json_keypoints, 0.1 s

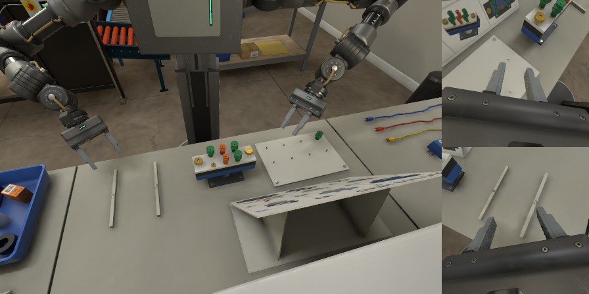R 469 -249 915, 53 55 -65, 71 -70 -1, 72. L 378 331 939, 50 -54 -68, -74 -68 0, 34. Camera 867 92 1429, -64 2 -76, 2 100 0
{"right": {"points": [405.2, -314.9, 992.6, 436.5, -216.8, 915.7, 501.9, -281.8, 914.7]}, "left": {"points": [318.1, 396.0, 1020.6, 357.6, 312.9, 939.0, 397.7, 349.6, 939.0]}}

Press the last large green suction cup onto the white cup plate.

{"right": {"points": [405.5, -315.4, 992.2, 436.8, -217.3, 915.3, 502.2, -282.3, 914.3]}, "left": {"points": [287.9, 442.8, 1009.3, 339.6, 366.6, 927.7, 373.6, 409.0, 927.8]}}
